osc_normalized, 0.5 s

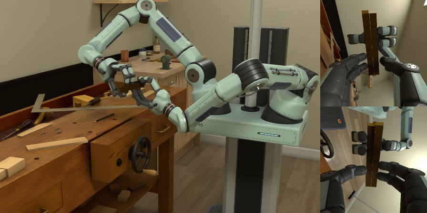R 373 -435 1073, 23 88 -42, 11 41 91, 25, tips 0 -28 159, 15 20 160, -15 19 160. L 314 -416 1069, -23 -88 42, 11 41 91, 33, tips 0 28 177, 15 -27 178, -15 -27 178. Camera 1877 415 1455, -87 -41 -26, -42 91 0

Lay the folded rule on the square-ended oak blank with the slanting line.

[-0.002, -0.015, 0.010, 0.000, 0.000, 0.000, 0.86, 0.000, 0.000, 0.000, 0.000, 0.000, 0.000, 0.000, 0.000, 0.000, 0.001, 0.018, -0.007, 0.000, 0.000, 0.000, 0.34, 0.000, 0.031, 0.000, 0.000, -0.032, 0.000, 0.000, -0.032, 0.000]
